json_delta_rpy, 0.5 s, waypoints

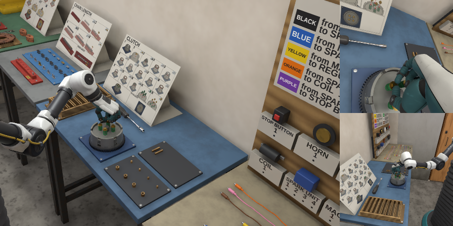R 568 -317 953, -2 8 -100, 35 -93 -8, 0, tips 16 35 106, 19 56 108, 7 45 63, -10 42 56, -22 41 51. Base. Camera -543 -845 1852, 80 20 -57, 28 -96 7

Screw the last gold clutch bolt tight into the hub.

{"arm": {"position": {"x": 0.1, "y": 2.1, "z": -1.1}, "rotation": {"roll": -1.0, "pitch": 0.4, "yaw": -32.5}, "thumb": {"thumb_x": -0.1, "thumb_y": -1.0, "thumb_z": 0.0}, "index": {"index_x": -0.3, "index_y": 1.0, "index_z": 0.1}, "middle": {"middle_x": 0.0, "middle_y": -0.2, "middle_z": -0.3}, "ring": {"ring_x": 0.0, "ring_y": -0.8, "ring_z": 0.0}, "little": {"little_x": 0.6, "little_y": -0.5, "little_z": 0.3}}}
